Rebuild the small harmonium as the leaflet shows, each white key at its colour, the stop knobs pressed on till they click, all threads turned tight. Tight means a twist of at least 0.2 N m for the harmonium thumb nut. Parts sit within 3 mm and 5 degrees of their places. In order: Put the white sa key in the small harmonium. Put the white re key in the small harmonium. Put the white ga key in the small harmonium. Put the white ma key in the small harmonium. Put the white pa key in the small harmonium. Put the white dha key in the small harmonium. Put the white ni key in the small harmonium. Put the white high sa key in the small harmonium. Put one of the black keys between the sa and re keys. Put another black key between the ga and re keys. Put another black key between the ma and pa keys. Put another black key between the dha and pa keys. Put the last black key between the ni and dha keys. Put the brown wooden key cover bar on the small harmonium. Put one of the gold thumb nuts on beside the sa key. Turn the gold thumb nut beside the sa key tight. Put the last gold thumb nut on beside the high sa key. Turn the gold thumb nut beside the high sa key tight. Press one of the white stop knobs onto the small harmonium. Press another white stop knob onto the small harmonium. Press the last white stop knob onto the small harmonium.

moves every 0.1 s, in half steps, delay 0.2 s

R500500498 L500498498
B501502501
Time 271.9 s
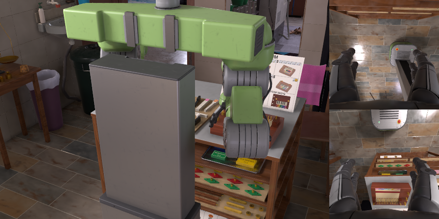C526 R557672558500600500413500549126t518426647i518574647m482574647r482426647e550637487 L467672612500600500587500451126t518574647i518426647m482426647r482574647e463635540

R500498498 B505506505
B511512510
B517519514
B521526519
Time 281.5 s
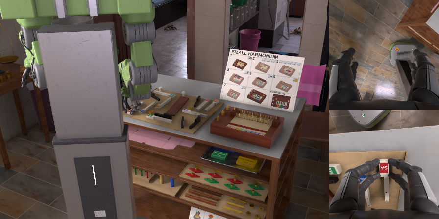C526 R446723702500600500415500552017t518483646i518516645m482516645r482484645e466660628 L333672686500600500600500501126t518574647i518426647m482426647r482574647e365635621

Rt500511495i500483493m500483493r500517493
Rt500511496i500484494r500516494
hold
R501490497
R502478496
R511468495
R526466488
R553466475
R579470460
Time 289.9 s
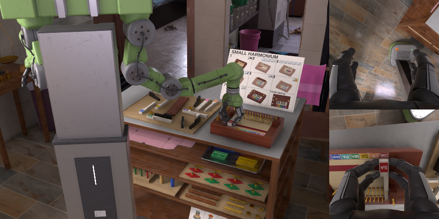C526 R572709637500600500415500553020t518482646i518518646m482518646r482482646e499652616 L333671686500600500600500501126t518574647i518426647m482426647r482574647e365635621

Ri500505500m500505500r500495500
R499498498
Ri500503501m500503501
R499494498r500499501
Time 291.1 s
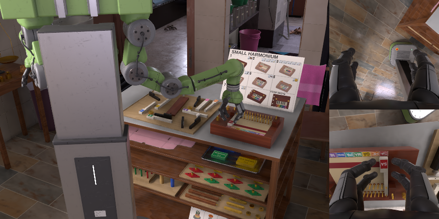C526 R573705637500600500415500553034t518475646i518525647m482525647r482475647e499651616 L333671686500600500600500501126t518574647i518426647m482426647r482574647e365635621

R497480499500498500500
R496474505500490500500
R495472518500478500500
R492472539500452500500
R488476561500426500500
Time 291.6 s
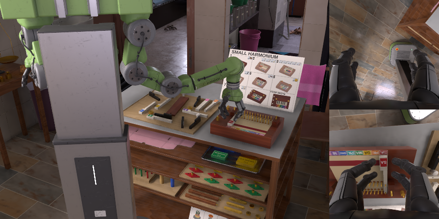C526 R572702638500600500414500550035t518475646i518525647m482525647r482475647e499650616 L333671686500600500600500501126t518574647i518426647m482426647r482574647e365635621

R485480575500410500500
R483482583500400500500
R481488584500396500500
R481496584501396502500
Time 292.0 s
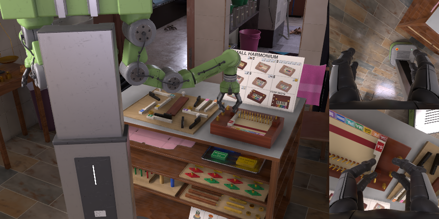C526 R570697650500600500400500504035t518475646i518526647m482525647r482474647e500646620 L333671686500600500600500501126t518574647i518426647m482426647r482574647e365635621

R483502586503396501500
R481508584502394499500
R481514584502394499500
R481520584502396499500
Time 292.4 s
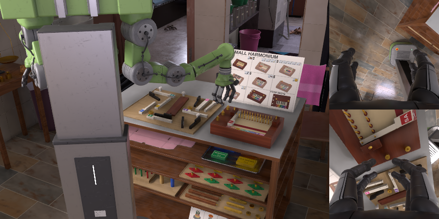C526 R567696669499600499426499433035t518475646i518526647m482525647r482474647e502641628 L333672686500600500600500501126t518574647i518426647m482426647r482574647e365635621

R483530586503396501500
R483538586503396501500
R481540584503396501500
R483542583502398499500
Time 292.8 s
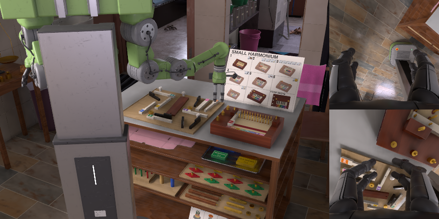C526 R563701687499600499495499400035t518475646i518526647m482525647r482474647e505639637 L333671686500600500600500501126t518574647i518426647m482426647r482574647e365635621

R486538576503406498500
R486534567504418499500
R488524544504444499500
R494514523503468498500
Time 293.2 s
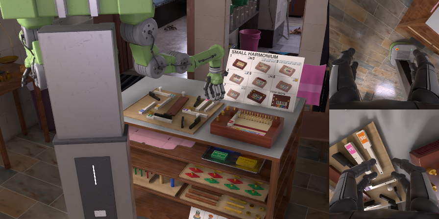C526 R560710705500600498564499423035t518475646i518526647m482525647r482474647e509635650 L333671686500600500600500501126t518574647i518426647m482426647r482574647e365635621

R498504508502486499500
hold
hold
hold
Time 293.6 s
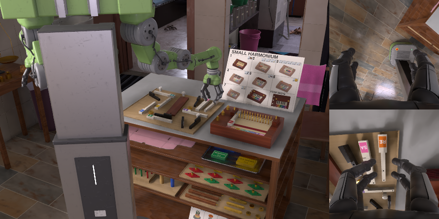C526 R559714712500600499583500445035t518475646i518526647m482525647r482474647e510634655 L333671686500600500600500501126t518574647i518426647m482426647r482574647e365635621

R497512499t500502501i500497500m500497500r500504500
R496526501t500508501i500491500m500491500r500509500e501500504
R494536499t500512500i500488500m500488500r500513500
R497538499t500503499i500496499m500495499r500505499
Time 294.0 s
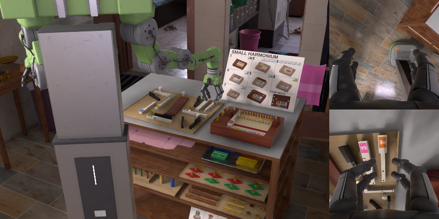C526 R559714712500600500583500445035t518475646i518526647m482525647r482474647e510634655 L333671686500600500600500501126t518574647i518426647m482426647r482574647e365635621

R499528498502500499500t500512495i500483493m500483493r500518493
R499512498t500504500i500496500m500496500r500503500
R498504497t500507498i500491497m500491497r500510497
Rt500514494i500481491m500479490r500522489
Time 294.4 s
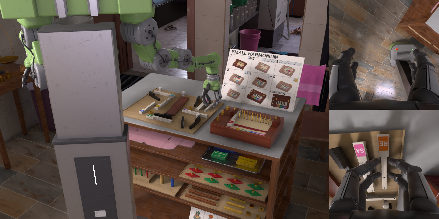C526 R558723713500600499583500445014t518484646i518515645m482514645r482486646e511635657 L333671686500600500600500501126t518574647i518426647m482426647r482574647e365635621

Rt500520489i500471483m500470482r500531482
Rt500516492i500476487m500474486r500526486
Rt500514493i500478489m500477488r500524488
Rt500513494i500479490m500478489r500522489
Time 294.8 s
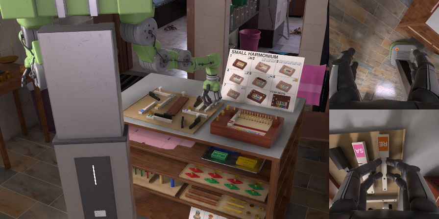C526 R558723713500600500583500445007t518489645i518511644m482512645r482489645e511635656 L333672686500600500600500501126t518574647i518426647m482426647r482574647e365635621

hold
Ri500480490
R499498498t500512494i500481491m500480490r500520490
R499488498t500511495i500482492m500481491r500519491
R499472496500502500500t500510495i500483492r500518491
R501458490500510500500i500484493m500482492r500518492
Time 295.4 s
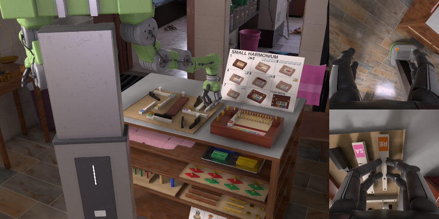C526 R558723713500600500583500445007t518489645i518511644m482512645r482489645e511635656 L333671686500600500600500501126t518574647i518426647m482426647r482574647e365635621

R504450481500524500500t500510496m500483492r500517492
R514446460500550500500
R522442442500576500500t500509496i500485493
R526442427498594501500
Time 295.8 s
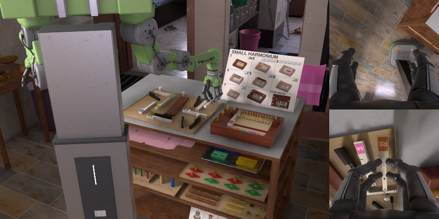C526 R559716711500600500578500438007t518488645i518511645m482512645r482489645e510635653 L333671686500600500600500501126t518574647i518426647m482426647r482574647e365635621

R529446421498604501500
R531452417498608501500
R531458417498608501500
R532464419498608501500
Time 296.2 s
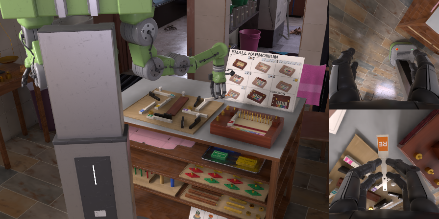C526 R565703695501600501515500401007t518488645i518511645m482512645r482489645e508637643 L333671686500600500600500501126t518574647i518426647m482426647r482574647e365635621

R532470419498608501500
R531476417498608501500
R531484417498610501500
R531490417498610501500
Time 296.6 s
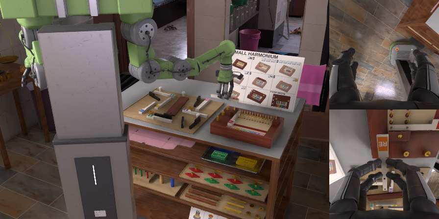C526 R572696677500600501440501420007t518488645i518511644m482512645r482489645e508638635 L333671686500600500600500501126t518574647i518426647m482426647r482574647e365635621

R531494417498608501500i500486494m500484493
R532498419498604501500
R530504422498602501500e511506473
R525512433499588498500
